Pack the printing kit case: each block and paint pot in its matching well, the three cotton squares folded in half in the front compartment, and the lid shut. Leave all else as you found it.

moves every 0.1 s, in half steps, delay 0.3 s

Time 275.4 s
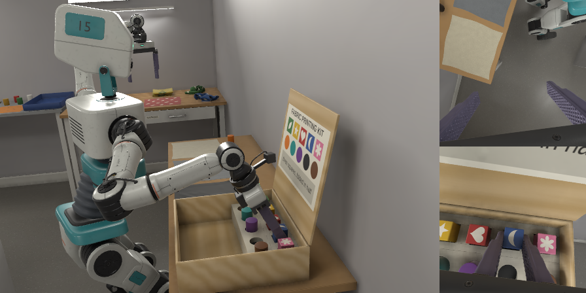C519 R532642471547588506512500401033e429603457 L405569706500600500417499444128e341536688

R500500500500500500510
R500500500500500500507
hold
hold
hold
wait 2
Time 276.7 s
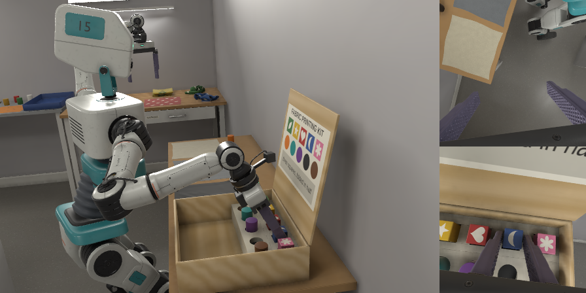C519 R532641471547588506512500401040e429602457 L405569706499600500417499444128e341536688

R500476500
hold
R500500500
R500500500
R500498502500500500503
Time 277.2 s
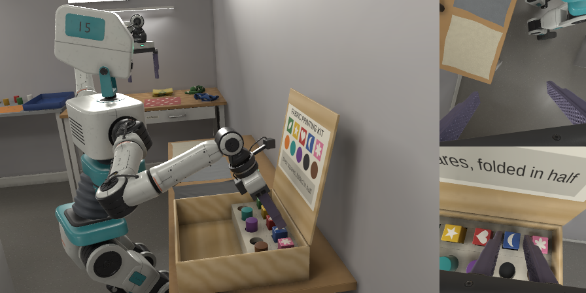C519 R532632471547588506512500401040e432601457 L405569706500600500417499444128e341537688

R497490510500498500500
R494480521500498500507
R493470533500498500500
R490464541500496500512
R486466557500494500500
R483472571500494500500e520496502
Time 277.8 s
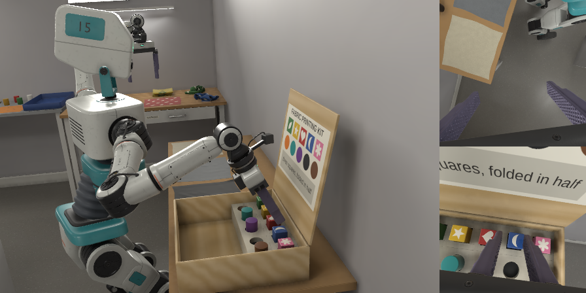C519 R531628476547588506513500401047e433600457 L405569706499600500417499444128e341536688

R484482579500492500500e522498502
R485492585500490500500e524496502
R485498587500490500500e526494503
R485498587502490500500e532494505
R485498587502490500500
